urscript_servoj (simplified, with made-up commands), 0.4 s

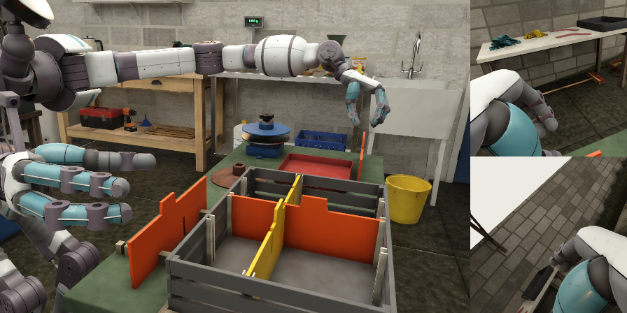R joints 57 33 0 125 2 -54 113, 815 -348 1073, 89 46 0, 46 -88 13, 119, tips 21 -14 152, 30 130 154, 6 130 155. L joints 134 55 -96 57 119 -47 0, 981 495 972, 13 -44 -89, -99 -1 -14, 28, tips 22 -34 153, 33 -82 154, 9 -83 154. Torso joints 279. Base. Camera 1080 -640 1232, -40 85 -33, 90 43 1
right: servoj([1.0013, 0.5680, 0.0041, 2.1792, 0.0279, -0.9444, 1.9794])
right: rq_move(0)
right: set_thumb([0.021, -0.014, 0.152])
right: set_index([0.030, 0.130, 0.154])
right: set_middle([0.006, 0.130, 0.155])
left: servoj([2.3321, 0.9663, -1.6694, 0.9943, 2.0820, -0.8278, -0.0050])
left: rq_move(194)
left: set_thumb([0.022, -0.034, 0.153])
left: set_index([0.033, -0.082, 0.154])
left: set_middle([0.009, -0.083, 0.154])
set_torso([0.279])
set_base([0.000, 0.000, 0.0000])

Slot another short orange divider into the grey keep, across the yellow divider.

right: servoj([1.0015, 0.5680, 0.0047, 2.1801, 0.0281, -0.9448, 1.9797])
left: servoj([2.3000, 0.9414, -1.6671, 0.8846, 2.0773, -0.8894, 0.0478])
left: rq_move(193)
